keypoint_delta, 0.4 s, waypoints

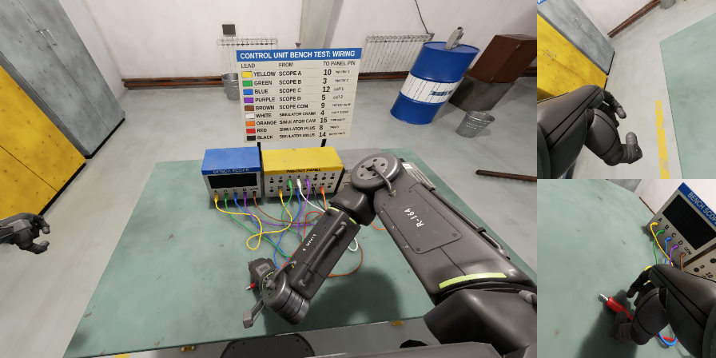R -31 590 161, -6 100 -4, -45 0 89, 13, tips 14 21 90, 14 58 91, 6 36 62, -9 34 56, -18 33 50. L -514 416 203, 4 100 3, 57 0 -82, 14, tips 14 -21 91, 14 -58 91, 5 -36 62, -9 -34 56, -18 -33 50. Base. Head -5 46. Camera 603, 0 72 69, 100 0 0

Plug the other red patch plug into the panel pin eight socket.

R500518498502499495498499503t500500500i500500500m500500500r500500500l500500500 L500500500500500500500500500t500500500i500500500m500500500r500500500l500500500 B500500500 E501500
